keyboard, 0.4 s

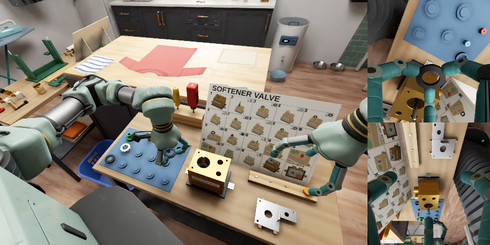R 257 408 225, -26 96 11, -78 -14 -61, 110, tips 0 -63 147, 55 31 147, -55 31 147. L -89 515 342, -1 100 0, -60 -1 80, 37, tips 0 30 133, 22 -11 132, -23 -12 132. Base. Camera 651, -6 72 69, 100 8 0

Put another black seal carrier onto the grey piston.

R> x1 L> d71 r26 s14 x14
